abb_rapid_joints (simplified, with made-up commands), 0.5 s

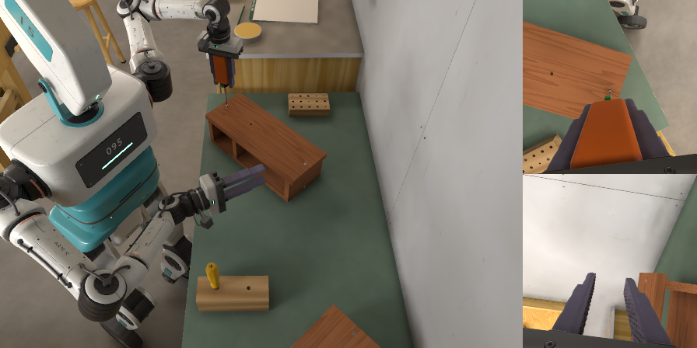R joints 78 7 -112 110 -36 -50 -158, 400 238 218, 48 88 0, 0 0 -100, 40. L joints 85 146 -64 135 -70 103 -83, 89 483 234, 0 1 -100, -97 -25 -1, 42. Torso joints 362. Base. Camera 838 -385 1180, -36 51 -78, 83 56 -1
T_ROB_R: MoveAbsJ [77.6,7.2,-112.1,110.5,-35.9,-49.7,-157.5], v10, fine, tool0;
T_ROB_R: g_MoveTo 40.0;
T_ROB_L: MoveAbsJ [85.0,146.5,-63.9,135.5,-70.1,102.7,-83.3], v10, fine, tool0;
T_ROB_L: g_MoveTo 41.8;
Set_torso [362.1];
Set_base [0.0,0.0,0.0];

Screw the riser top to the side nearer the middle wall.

T_ROB_R: MoveAbsJ [77.7,6.8,-112.0,110.2,-35.3,-49.6,-157.7], v10, fine, tool0;
T_ROB_L: MoveAbsJ [85.8,146.8,-67.6,136.0,-72.3,101.2,-84.8], v30, fine, tool0;
T_ROB_L: g_MoveTo 31.7;
Set_torso [360.7];
